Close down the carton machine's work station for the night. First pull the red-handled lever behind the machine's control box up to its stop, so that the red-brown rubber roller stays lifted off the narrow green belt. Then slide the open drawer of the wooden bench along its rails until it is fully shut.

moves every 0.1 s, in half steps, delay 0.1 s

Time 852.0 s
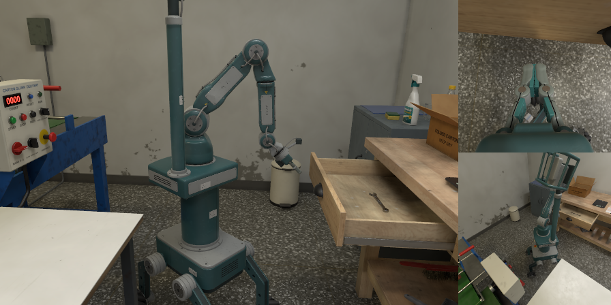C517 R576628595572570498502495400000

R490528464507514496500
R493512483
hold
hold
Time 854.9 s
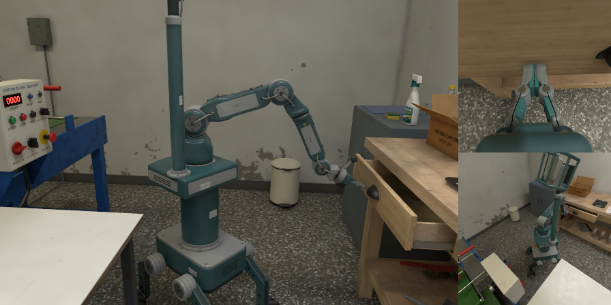C517 R645639584590542493492500400000

R593496497499500485500
R580496497499500489500
R563496496
R550496496
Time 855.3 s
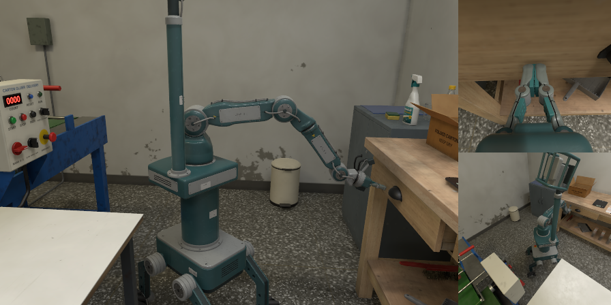C517 R665639583595532493493500400000

R539496498
R531494499
R522494500
R518494500
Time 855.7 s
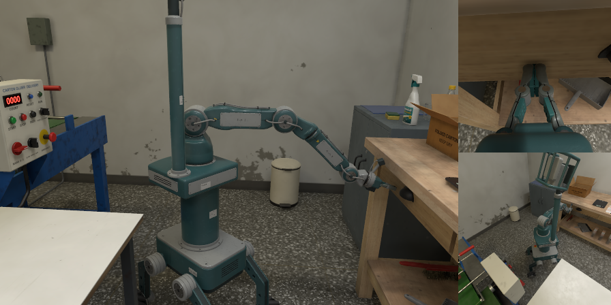C517 R674639582595531493492500400000

R520494499
hold
hold
R507494501
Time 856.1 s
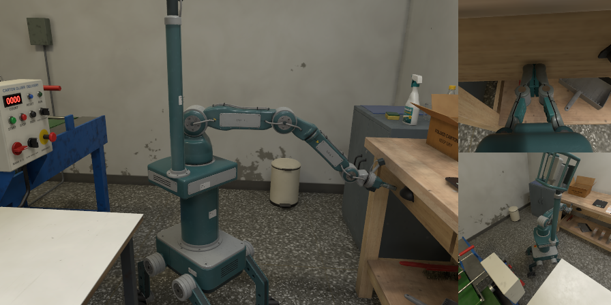C517 R674639582595531493492500400000

R492494502500500500540
R462494504501500502540
R429498506500500504540
R411492506500500509540
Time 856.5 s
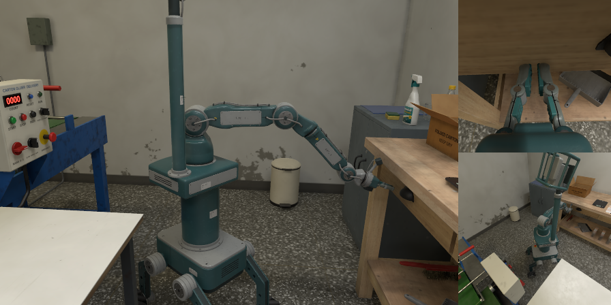C517 R669639583594532493492500400014

R403488505500500513540
R399484505501500520529
R399484505502500526500
R410484504502500530500
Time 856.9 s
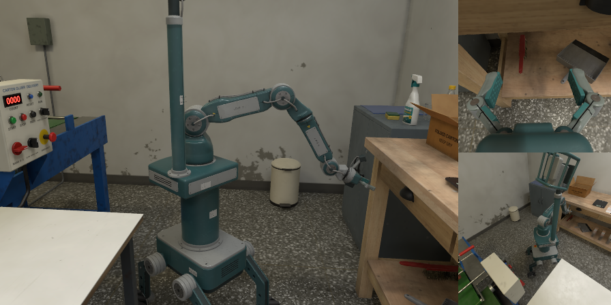C517 R649637584590543493493500400070

R421484505502500530500
R444486505502500526500
R465490502500500518500
R482494500500500509500
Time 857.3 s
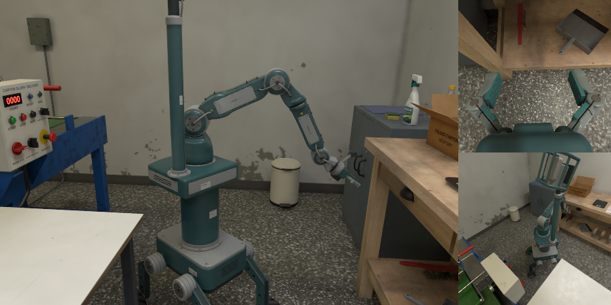C517 R635635585580560494493500400070

hold
hold
hold
hold
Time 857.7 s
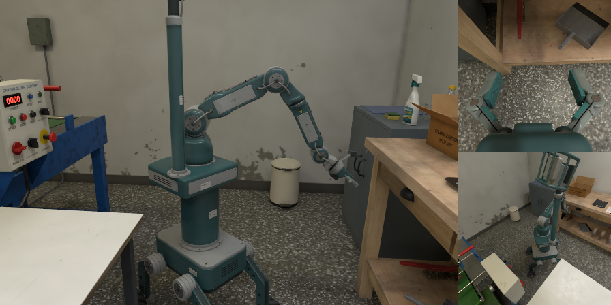C517 R634634585579562494493500400070

hold
hold
hold
hold
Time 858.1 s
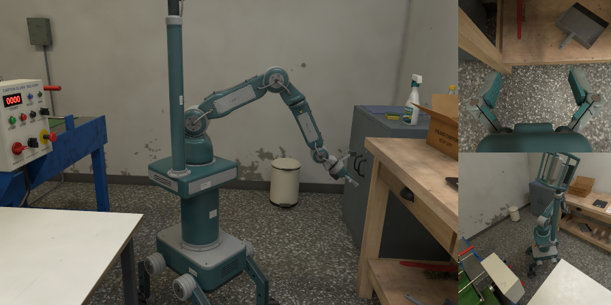C517 R634634585578562494493500400070

done
